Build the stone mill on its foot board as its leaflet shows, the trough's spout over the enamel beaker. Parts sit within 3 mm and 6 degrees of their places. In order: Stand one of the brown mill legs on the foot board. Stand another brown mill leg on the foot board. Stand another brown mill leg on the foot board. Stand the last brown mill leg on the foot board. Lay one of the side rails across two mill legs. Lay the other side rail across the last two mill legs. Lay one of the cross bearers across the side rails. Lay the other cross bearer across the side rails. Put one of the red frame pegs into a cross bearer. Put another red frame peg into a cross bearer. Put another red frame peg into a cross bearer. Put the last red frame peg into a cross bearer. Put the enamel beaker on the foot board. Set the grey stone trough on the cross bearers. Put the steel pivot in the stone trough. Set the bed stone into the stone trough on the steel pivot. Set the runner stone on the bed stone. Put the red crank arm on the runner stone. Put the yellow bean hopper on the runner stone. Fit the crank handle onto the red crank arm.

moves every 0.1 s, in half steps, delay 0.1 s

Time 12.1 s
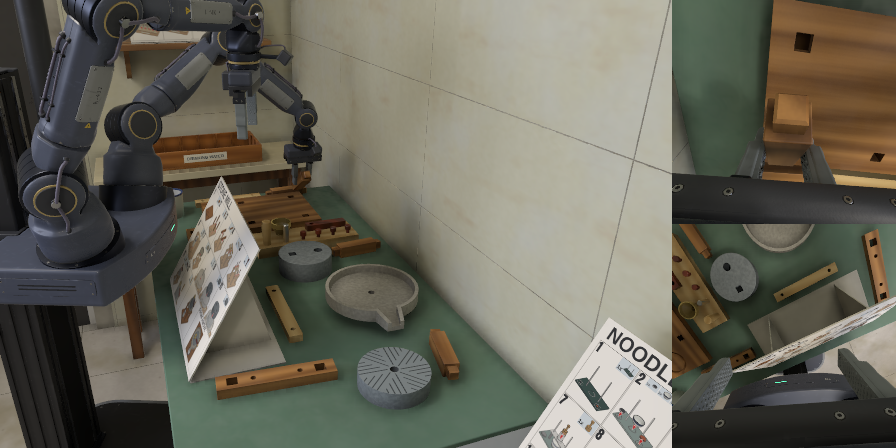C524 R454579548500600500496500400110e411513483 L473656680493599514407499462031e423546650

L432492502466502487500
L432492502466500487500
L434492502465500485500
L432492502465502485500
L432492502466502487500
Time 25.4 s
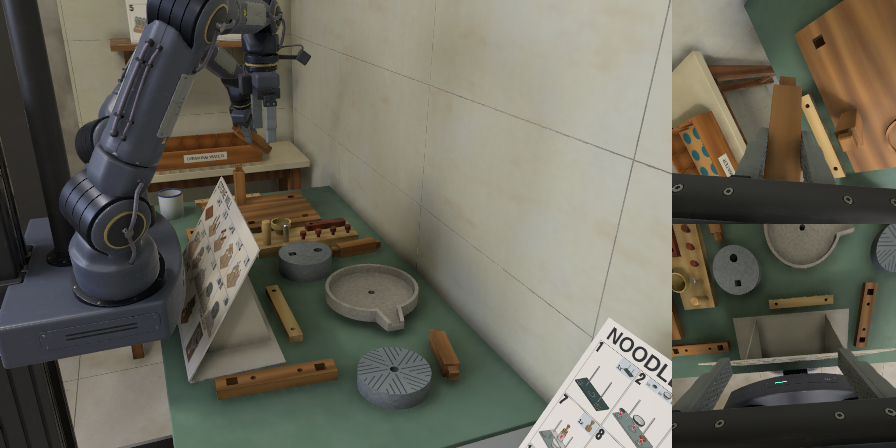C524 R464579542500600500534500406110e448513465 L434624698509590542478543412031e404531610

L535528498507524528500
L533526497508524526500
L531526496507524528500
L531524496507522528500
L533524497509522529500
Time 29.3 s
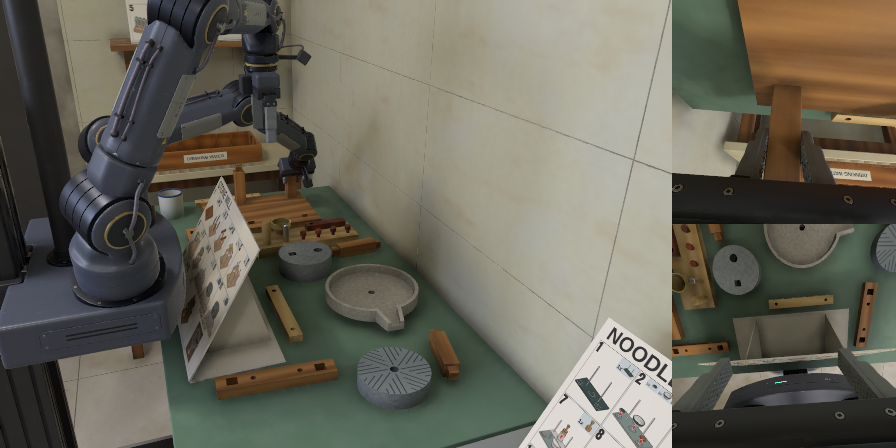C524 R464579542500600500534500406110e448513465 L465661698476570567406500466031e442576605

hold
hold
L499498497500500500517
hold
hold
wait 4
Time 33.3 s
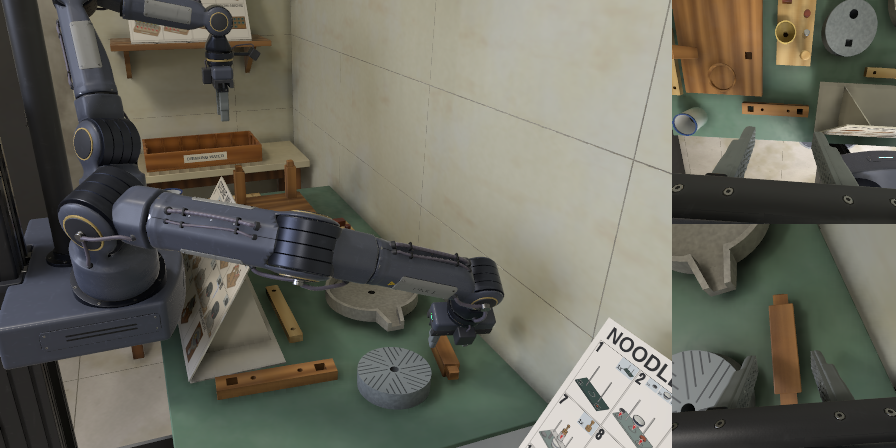C524 R557669484494586550599501510055e490591434 L429586609499600501532501405058e355513588

hold
hold
hold
hold
R497496501 L497500501
L497500503
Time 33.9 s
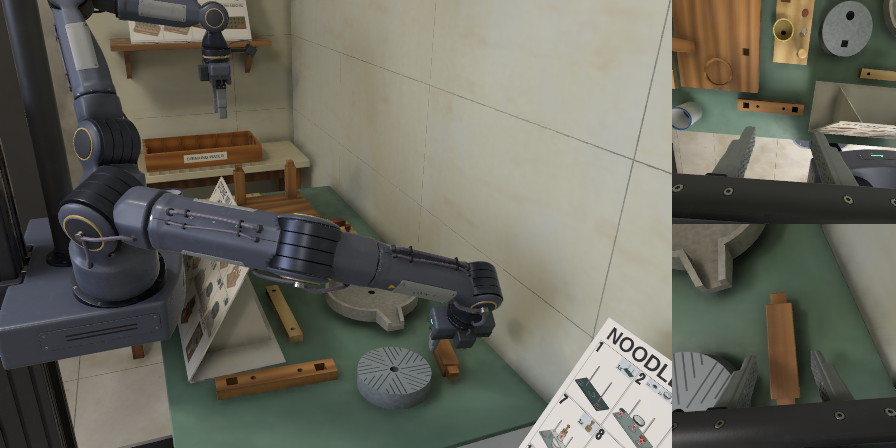C524 R558671484495587550599500510055e490592435 L429585608500600500534500406058e353514589

hold
hold
hold
R495516509
R494534517
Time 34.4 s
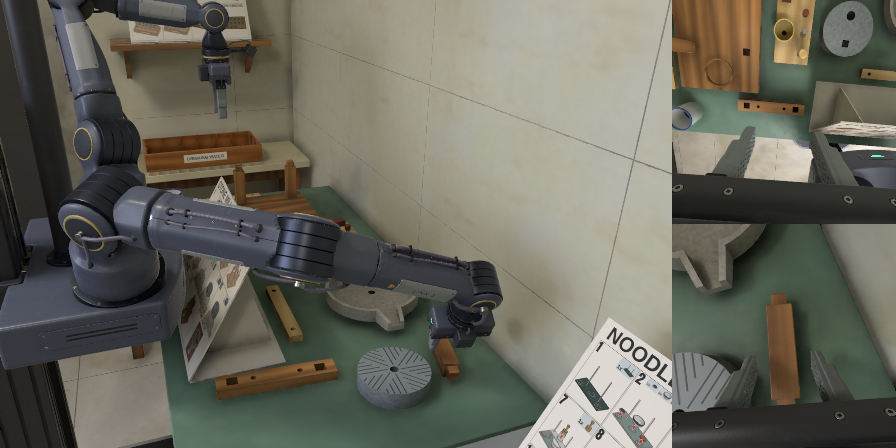C524 R558671484495587550600500510055e490592435 L428585608500600500534500406058e353514589

R494544523500498500500
R496538522500500500460
R496524516500500500460
R497510508500500500460
hold
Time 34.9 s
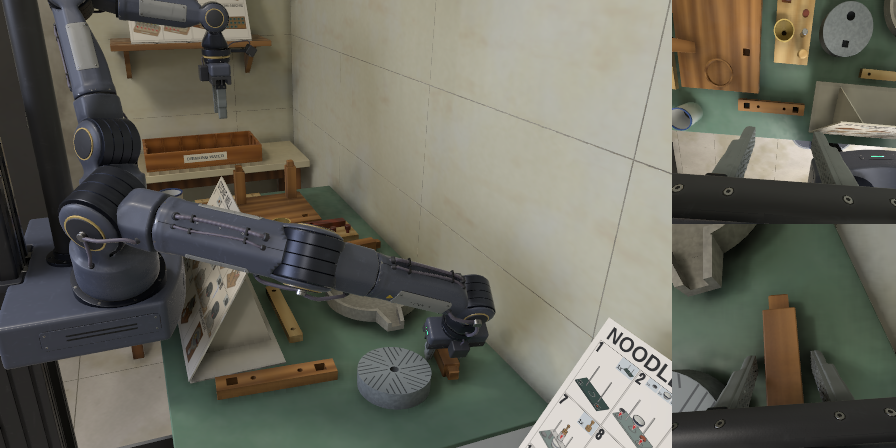C524 R557680489494587550599500511055e491598439 L429585608500600500534500406058e353514589

hold
R498498499500500500460
R498498499500500500468
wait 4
R496498499
hold
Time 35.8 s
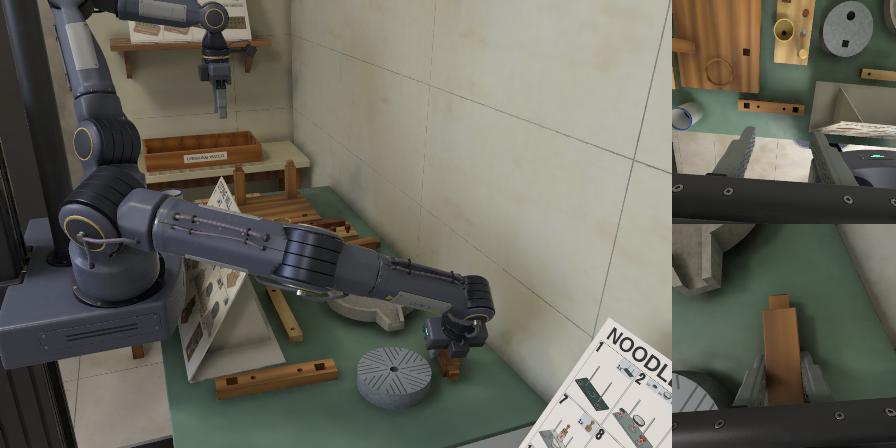C524 R557680490494587550599500510031e491599440 L429585608500600500534500406058e353514589

hold
hold
R497464501
R495428502499504502500
R488406509498514512500e500436483 L496498499
R481402517496522522500e501440496
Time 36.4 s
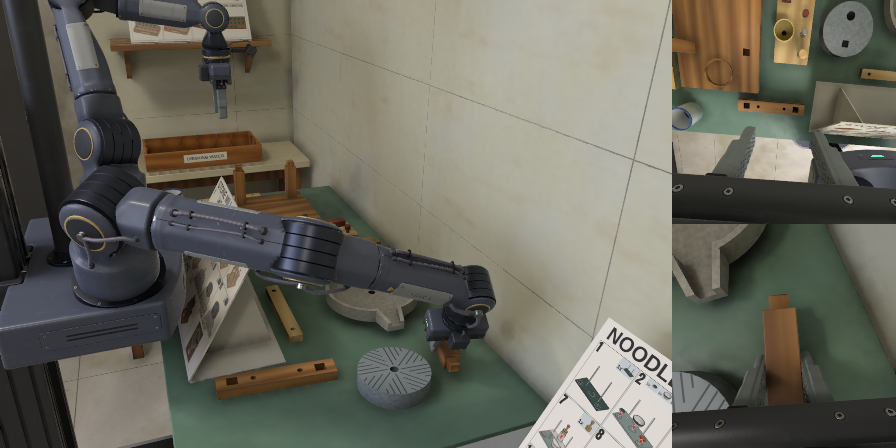C524 R556673490495587550600501509031e491592437 L429585608500600500534500406058e353514589

R478398526494526528500e501438509
R473404528494526528500
R466410536494526528500
R458418546494526528500
R449436560492528527500
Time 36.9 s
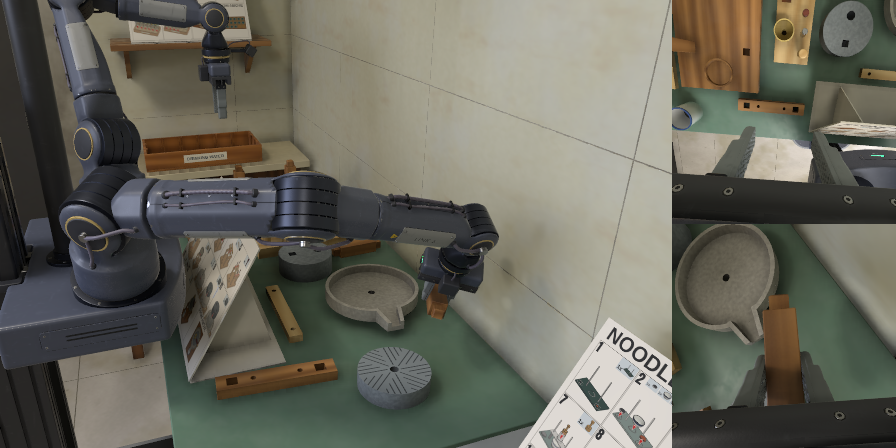C524 R550648497486587548596524486031e490575437 L428585608500600500534500406058e353514589

R441452570494528528500
R436468577494526528500
R433478580494528528500
R435486581495528526500e501482528
R433492580495528526500e503492527
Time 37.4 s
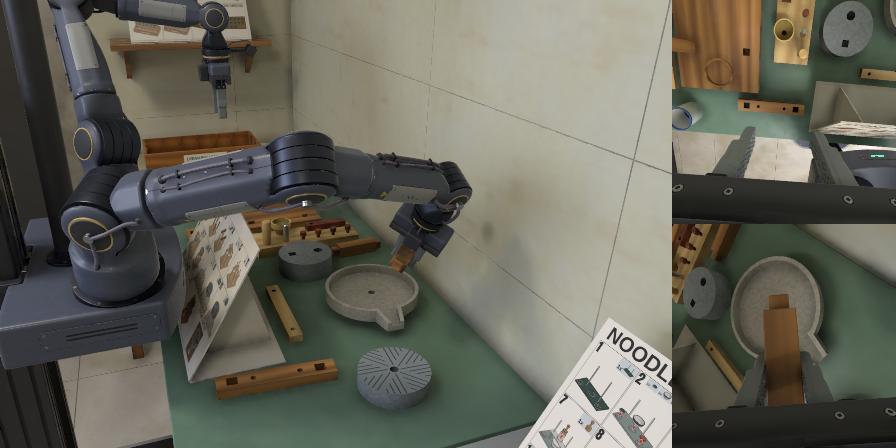C524 R535636515476585547580544461031e489563443 L428585608500600500534500406058e353514589

R432496582494528528500e504494536
R435496579494526528500
R434496582494526528500
R432498582494528528500
R433496578495528526500
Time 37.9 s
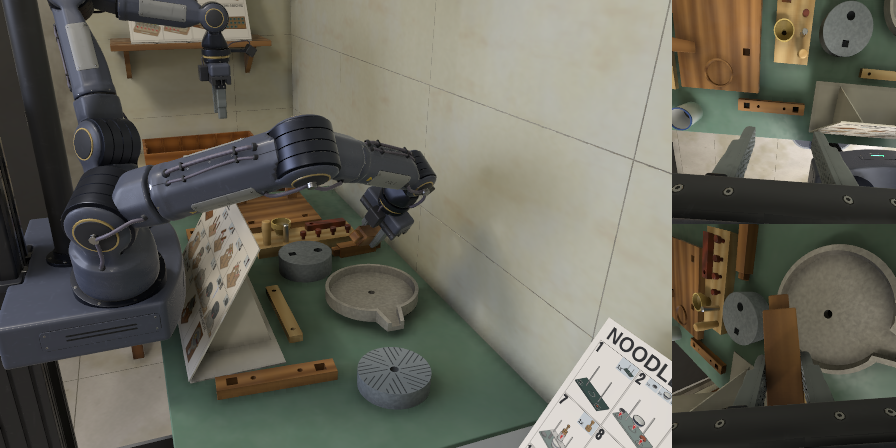C524 R518635538467580550554559440031e489561453 L428585608500600500534500406058e353514589

R433496578495528526500
R434496582494528528500
R437496581494526528500
R435496581495526526500
R434496582493528525500e497506550
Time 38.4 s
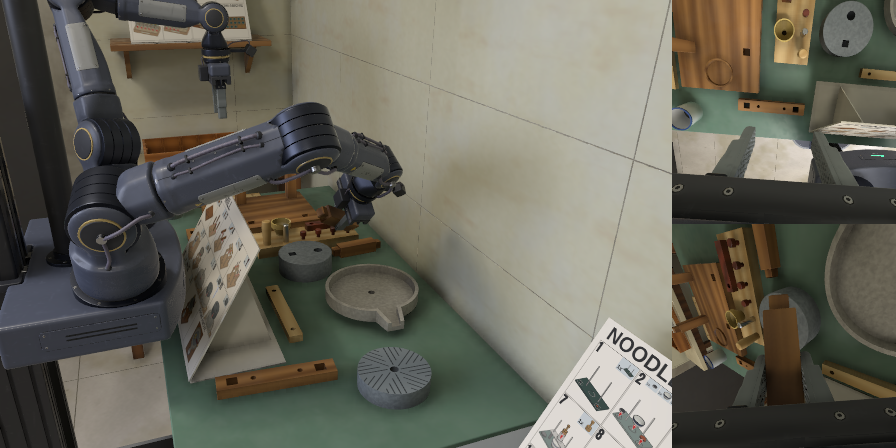C524 R501635560461574554522565427031e489559465 L428585608500600500534500406058e353514589

R434494582492528527500e494508551
R434496582494528528500e493508555
R437496579495528526500
R435496581495528526500
R435496581494528528500
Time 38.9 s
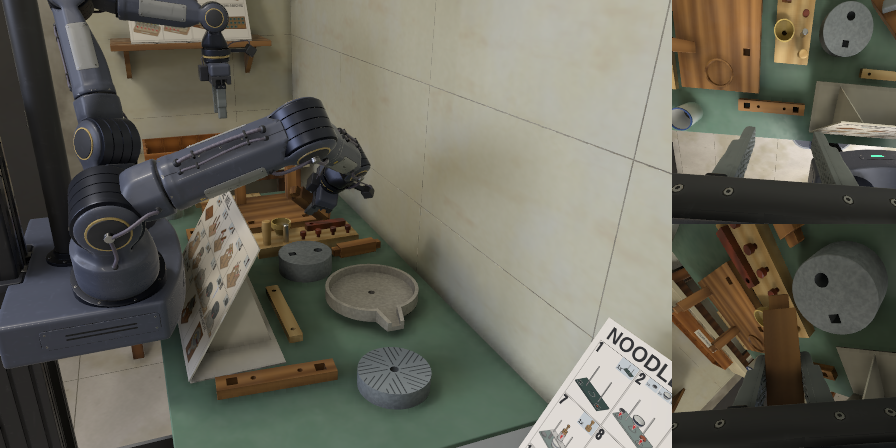C524 R483635583458568560486561422031e487560480 L428585608500600500534500406058e353514589

R437496579494528528500
R437494581495528526500
R437494579495528526500
R437496579495528526500
R439496580495528526500
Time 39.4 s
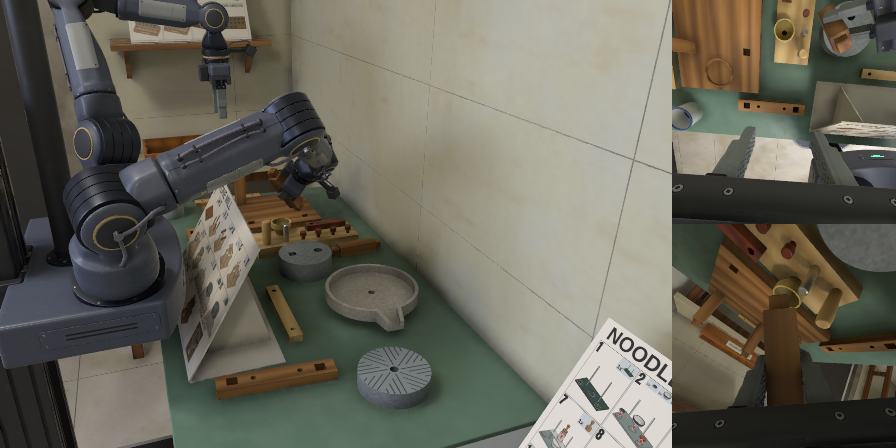C524 R466634605458561567452548427031e481562497 L428585608500600500534500406058e353514589

R437496579495528526500
R437496579495528526500
R437498579495528526500
R439502580495528526500
R440516576494528528500
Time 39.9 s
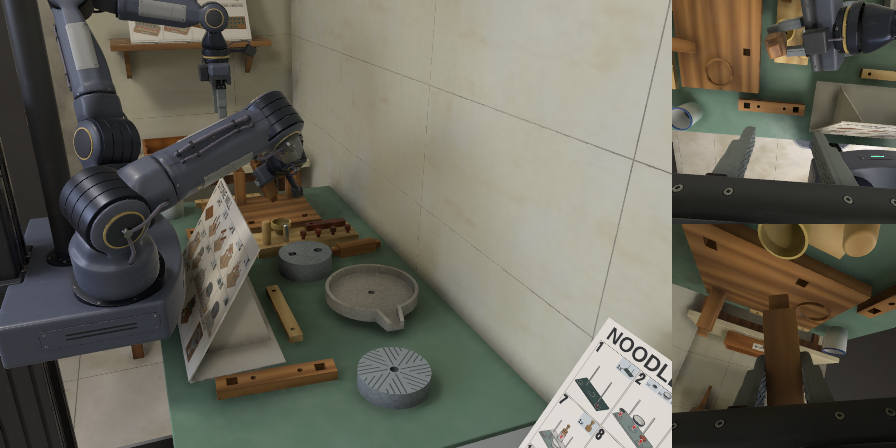C524 R450634627462555574425529440031e470565514 L428585608500600500534500406058e353514589

R444534571494528528500
R459558553495526526500
R474576535496526524500
R488576517498520518500
R494566506498514512500
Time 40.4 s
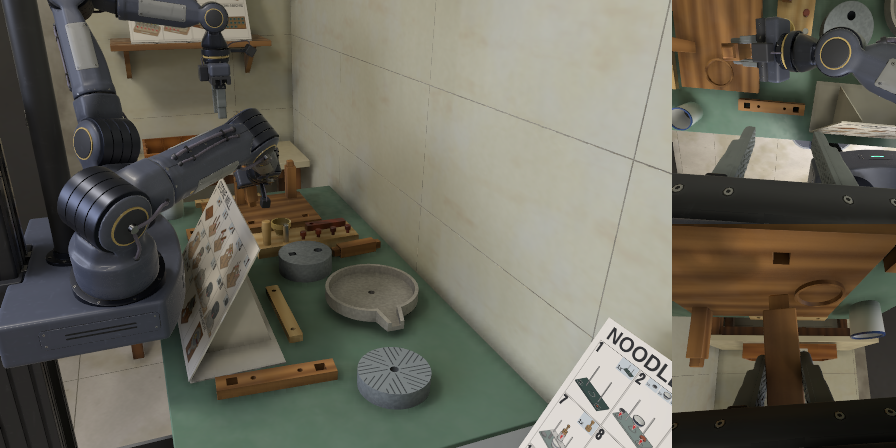C524 R438646644468551580408506460031e458579528 L428585608500600500534500406058e353514589

R500536500
hold
hold
hold
R499498497
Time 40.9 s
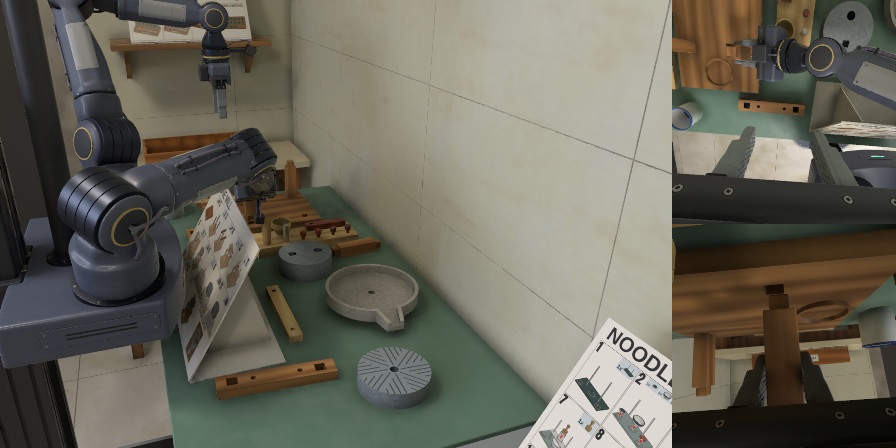C524 R437655646471551581406500466031e457587530 L428585608500600500534500406058e353514589

hold
R499498496
R499498496502500501500
hold
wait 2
R502500501
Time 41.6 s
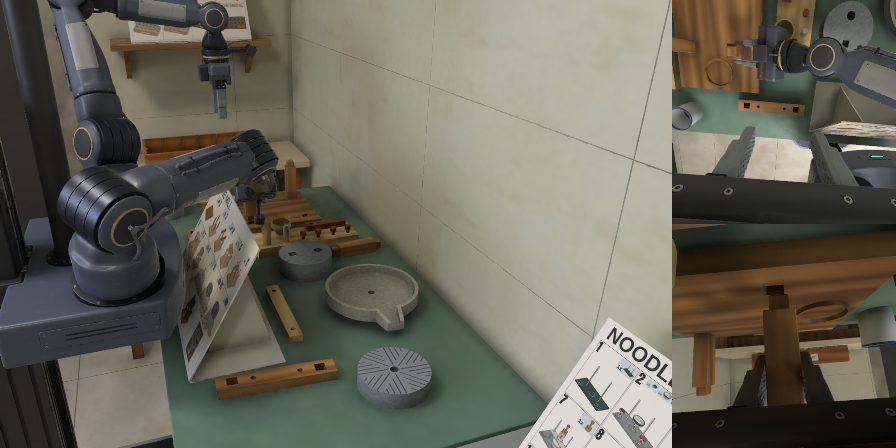C524 R437655645470550581406500466031e457587529 L428585608500600500534500406058e353514589

R503502503
R501504503498502499500
R500506500
R501508498
R499514497
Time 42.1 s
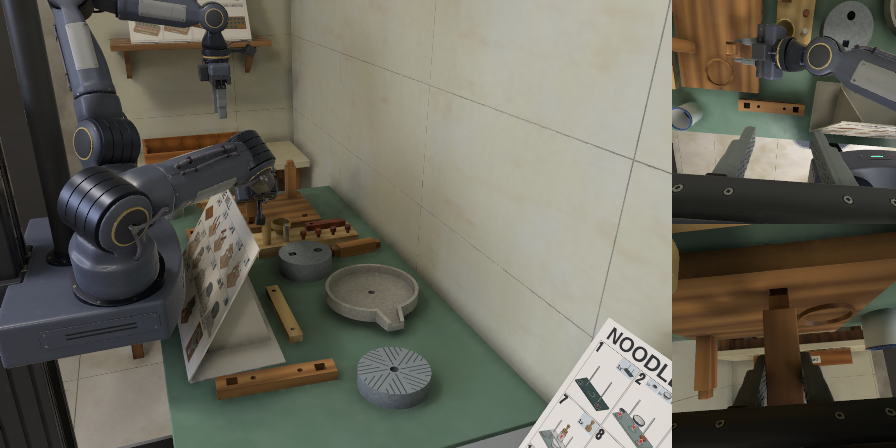C524 R438657647471551581406500467031e456588530 L428585608500600500534500406058e353514589

R499516497
R499516497
R499520496
R499516496
hold
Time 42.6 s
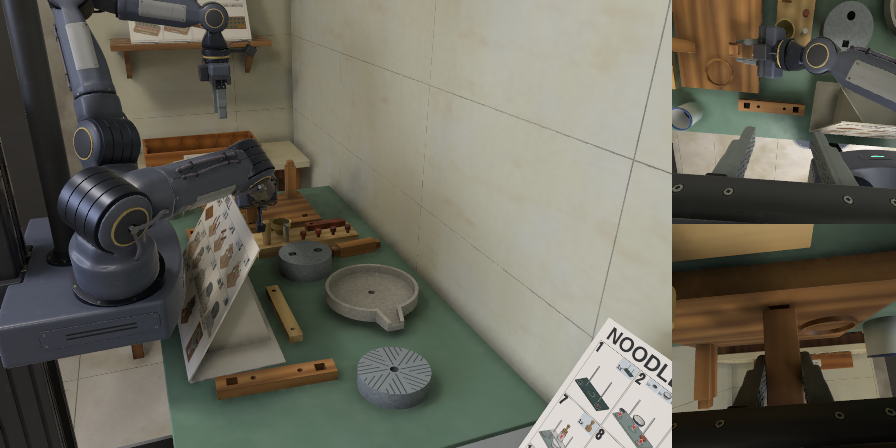C524 R438662647471550581406500467031e455593531 L428585608500600500534500406058e353514589

hold
hold
R499498496500500500517
hold
hold
hold
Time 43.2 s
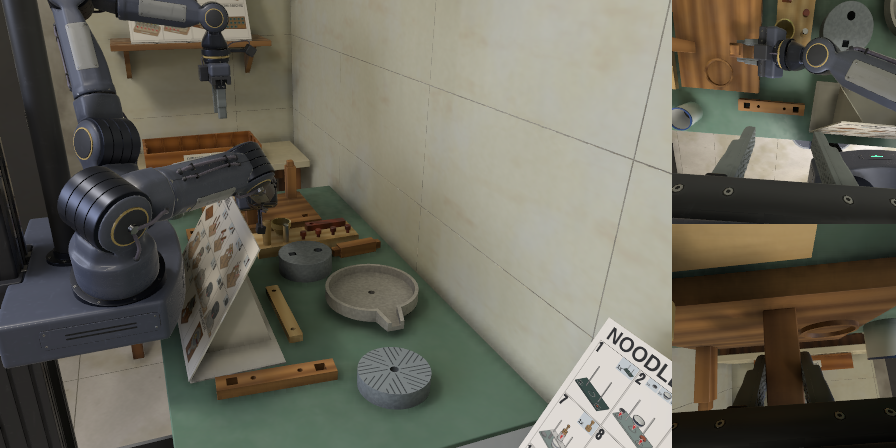C524 R438663647471550582406500467038e455594530 L428585608500600500534500406058e353514589

hold
hold
hold
R499498497
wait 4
L499496497503500499500
L501492498504500499500
L500490500504500499500e503496491
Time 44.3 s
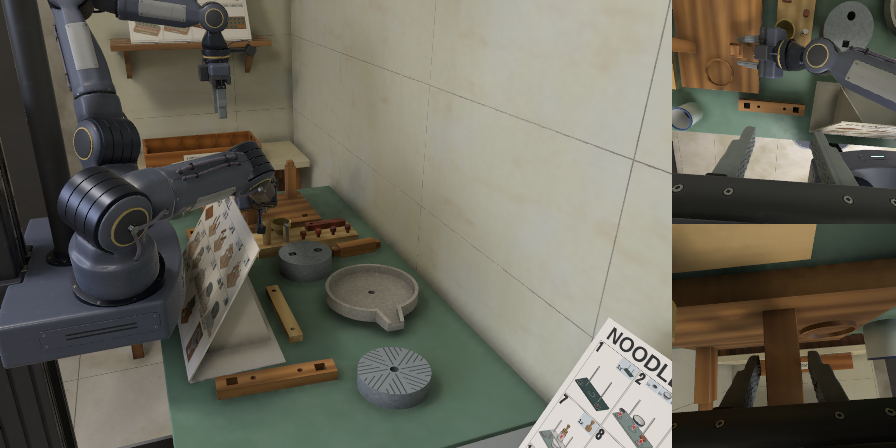C524 R438663646471550581406500467048e455594530 L428585608500600500534500406058e353514589

L500490500506500502500e507492486
L501488498508498503500e509492486
L503486499508498501500e509492486
L504486499508500501500e510490484
L504488499508500503500e514490486
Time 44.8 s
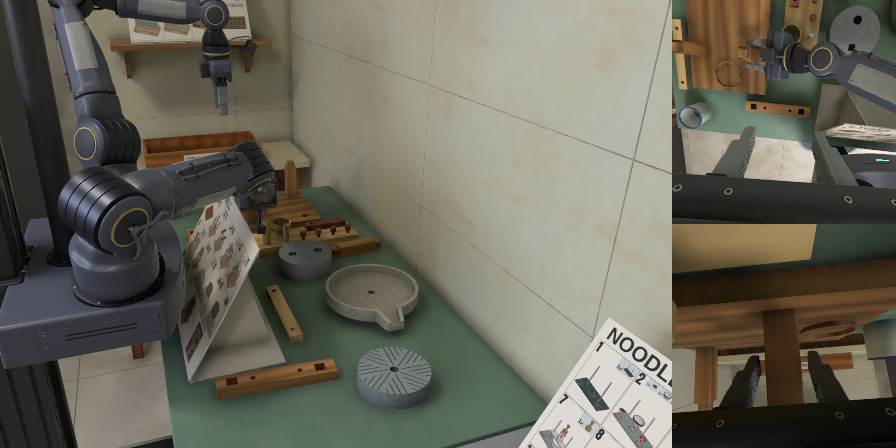C524 R438663646471550581406500467048e455594530 L429582609499600506534506406058e354513586

L507488498509500503500e518490485
L509488499509500503500e520490486
L510490497509500505500e522490487
L510494495509502505500e525490490
L512496496508502507500e526492492
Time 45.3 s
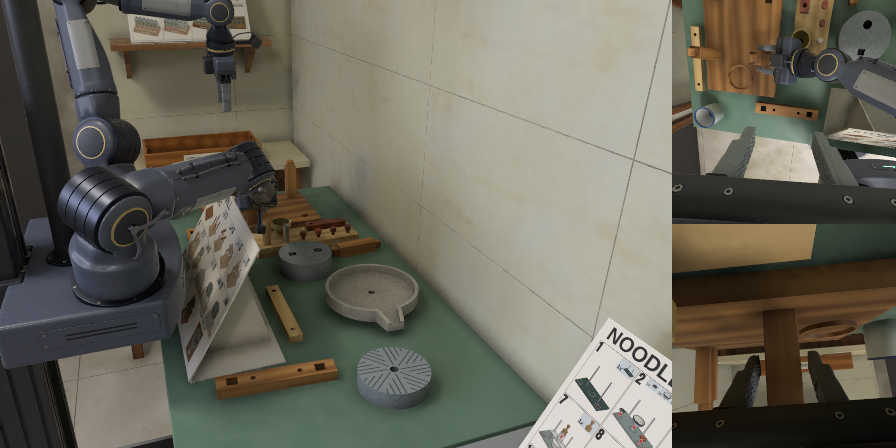C524 R438663646471550581406500467048e455594530 L431579609496599514534514407058e359510583

L514498497506502506500e529494496
L516502497504502506500
L517504495502502505500
L517506495502502505500
L517510495501502504500e529502513
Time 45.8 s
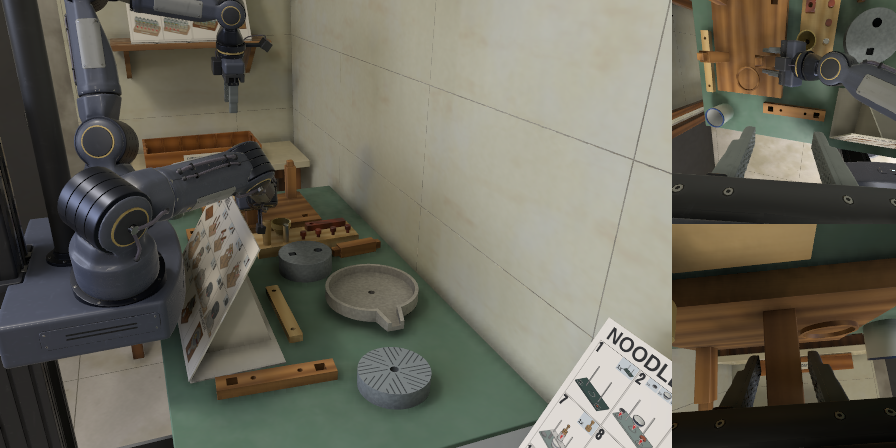C524 R438663646471551581406500467048e455594530 L436580609490598519531521407058e366508582

L517512495499502504500e527506520
L516516497496502505500e527508527
L518516498e525510530
L516514497495502502500e518510528
L511512498494502500500e513512528
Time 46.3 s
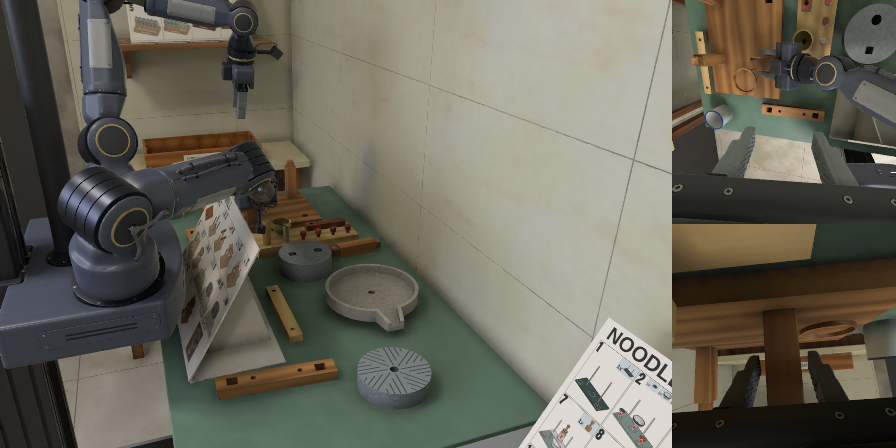C524 R438663646471551581406500467048e455594530 L440583609486597518528521406058e373510586

L511510500492502499500e508514531
L510508502492500497500e504516531
L510506502493500495500e501516532
L508504503493498495500e495516532
L505502504491498495500e494516530
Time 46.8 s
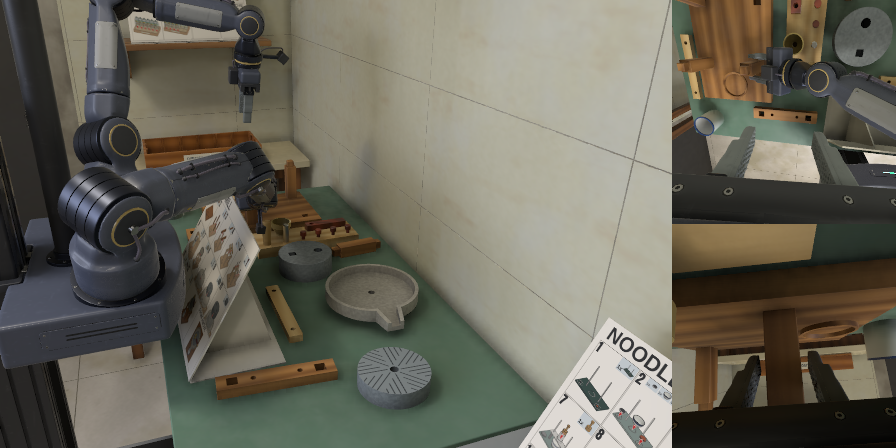C524 R438663646471550581406500467048e455594530 L444586610488599511528514405058e374513594

L503498503492498493500e490518528
L502496505494498494500e487516525
L500494506494496494500e487516523
L500494506495496492500e486516522
L498492506496498492500e485514518
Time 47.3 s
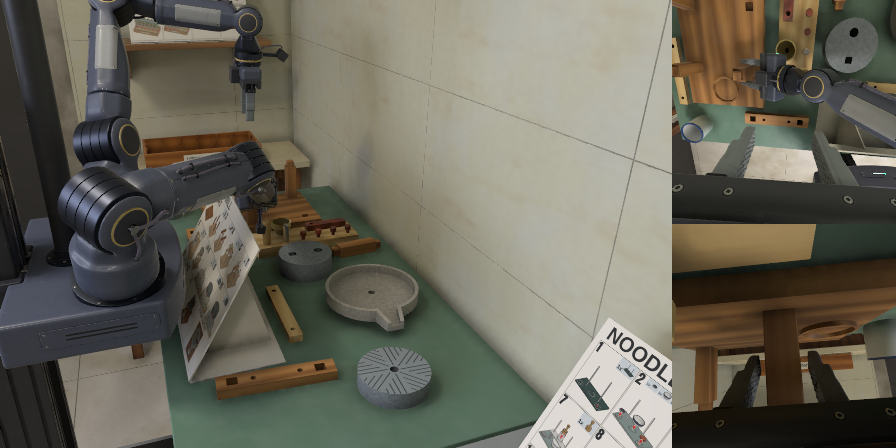C524 R438663646471550581406500467048e455594530 L445586612493600504531506405058e372517601

L498492506498498495500e488512517
L499492504498498495500e489510513
L497492501498498495500e490508511
L497494501497498497500e492508510
L497496501499498497500e495506507
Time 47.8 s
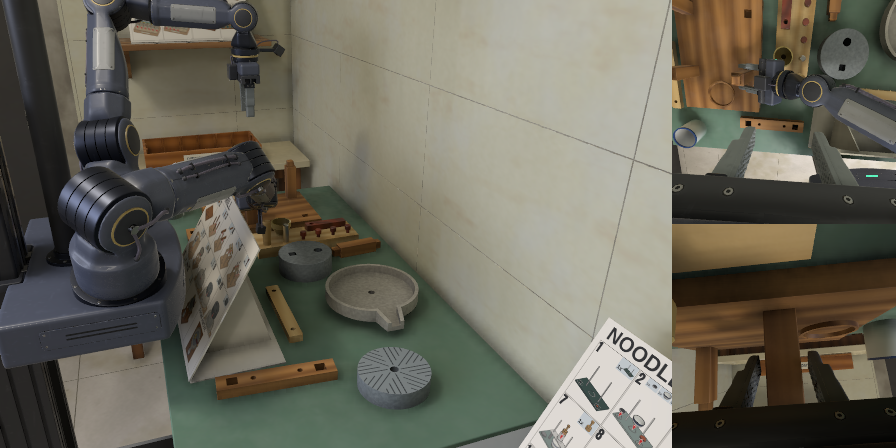C524 R438663646471550581406500467048e455594530 L445585614499600501533501406058e368520604

hold
hold
hold
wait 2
L499496496
L500496494
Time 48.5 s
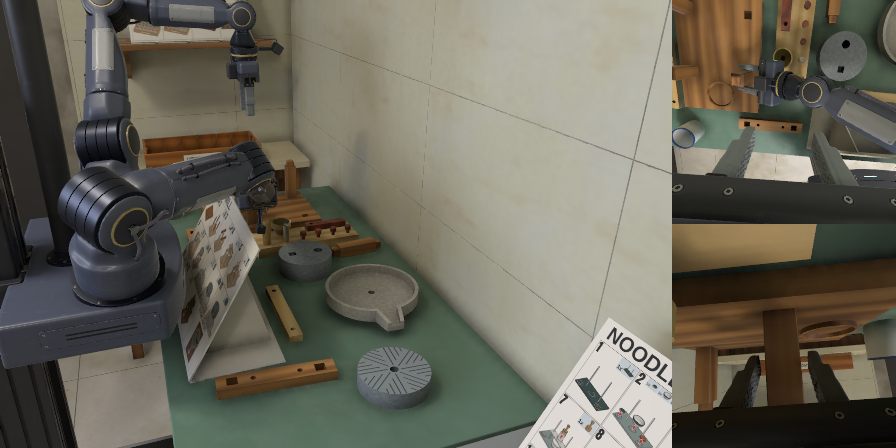C524 R438663646471550581406500467048e455594530 L445584614500600500534500406058e367521605

hold
hold
R500496494
R508482471
R519464443501498498500
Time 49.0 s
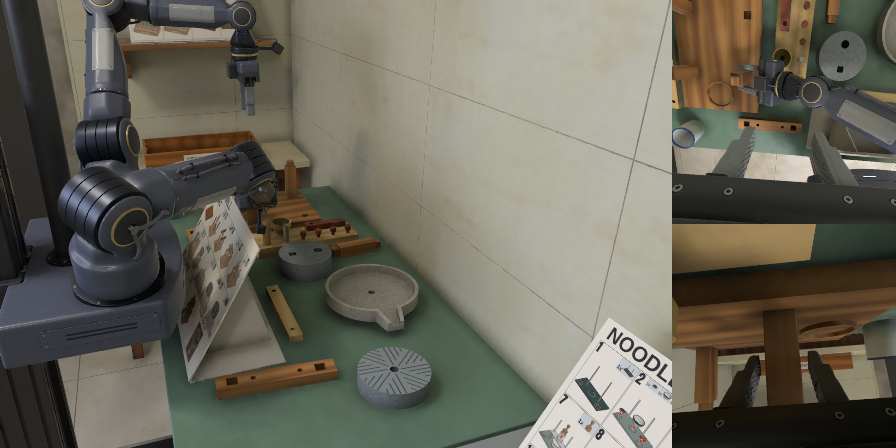C524 R438662646471551581406500467048e456594530 L445584614500600500534500406058e367520605

R527456420498492495500
R528458404493484489503 L501504496
R528464399493478485500 L518526496502500494500
R529468396491476484500e545428435 L541552493503498491500
R530472394491476484500e533428438 L557570491505498487500
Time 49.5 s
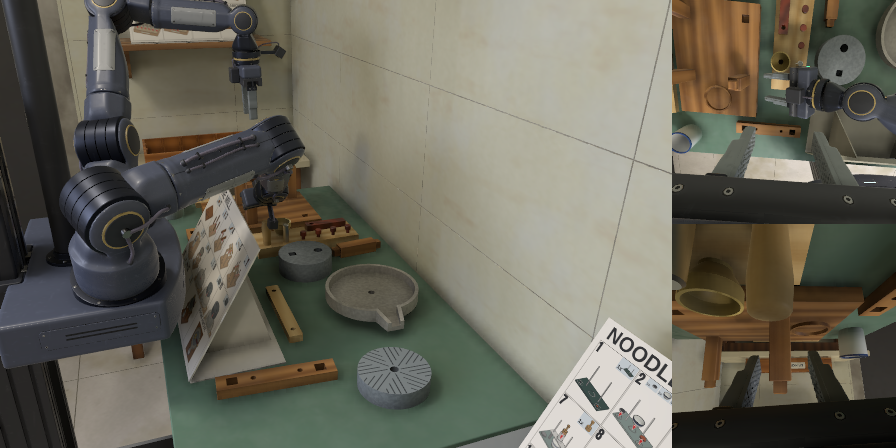C524 R445652623467556576411507456051e472577516 L448588614502600501534500406058e368521606

R532470395492476482500e523428442 L565580490505498485500
R532468395492476482500 L568584488507498486500
R530470394491476484500 L570584489507498486500
R531470392491474484500 L568584488506498483500e558550540
R532470395490474481504 L567584490506498483500e557552536
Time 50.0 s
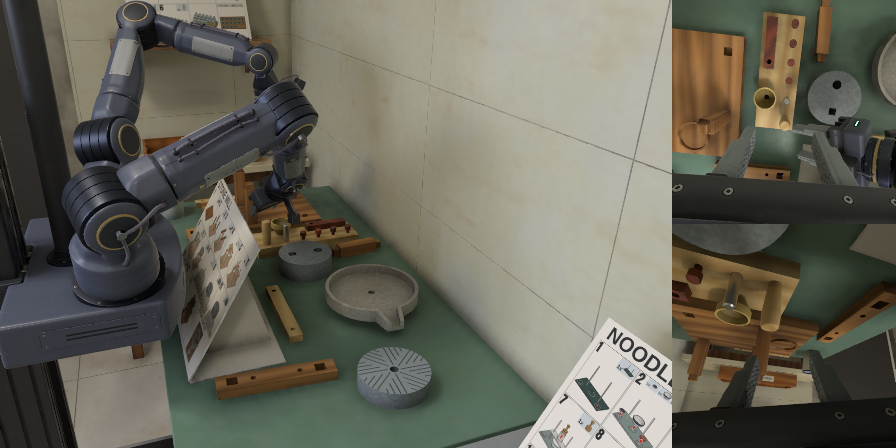C524 R454644595462567564424516437051e478558498 L466610611514599506536501407058e381532617

R531470396490476481500 L567584490506498483500e563552527
R531470396491476484500 L567582490508498484497e565552521
R532468393491476484500 L569584491508498484500
R535470391492476482500 L569584491506498483500
R532470393492476482500 L569582491506498483500
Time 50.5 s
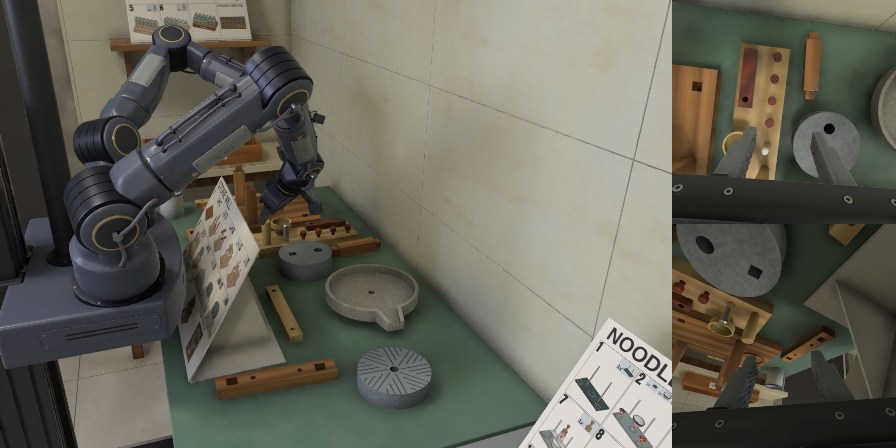C524 R463636568461578550442521421055e477542481 L484633609527595512537501407055e397546624

R532468393489474483503 L569584491506498483500e569566504
R534470395489474483500 L569582491507498486500e568570499
R534470395491476484500 L568582495507498486500e565574496
R534468395492476482500 L564578493506498483500
R534468393492476482500 L559576496505498485500
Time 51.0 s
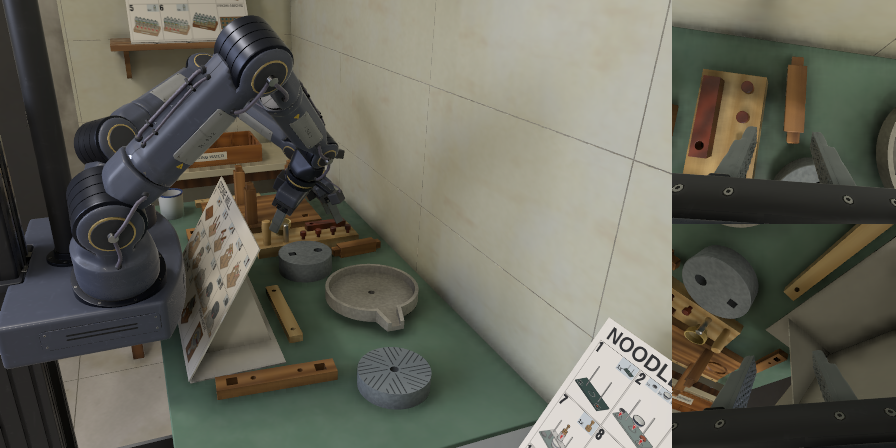C524 R472628540465587535465522409058e470529465 L503656607540590517539500408055e415563624

R533470397491476484500 L548564502504498489500
R536468396491476484500e467476445 L538556507503498492500
R535468398491476484500 L518530509
R535468398492476482500 L505508504
R536468396490476481500 L499498502
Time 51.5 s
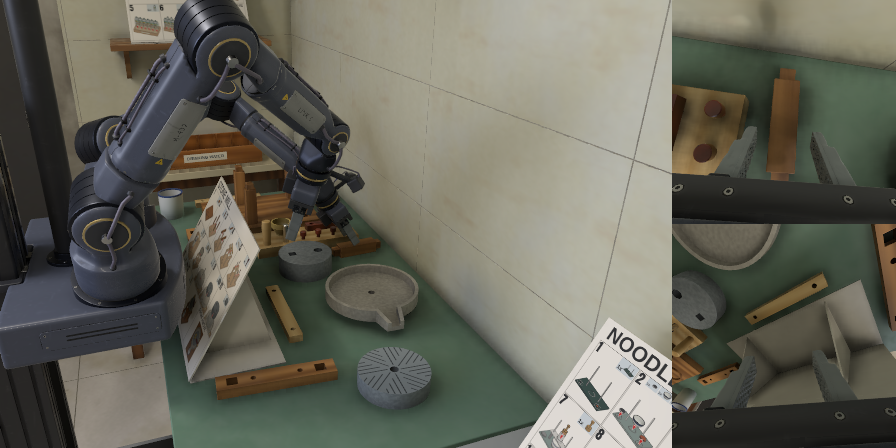C524 R481620513473594521489519402058e460521449 L513670607546587519540500408055e425577622

R536468396492476482500
R536468396491478484500
R536468396491478484500
R535468398492476482500
R535468398492476482500
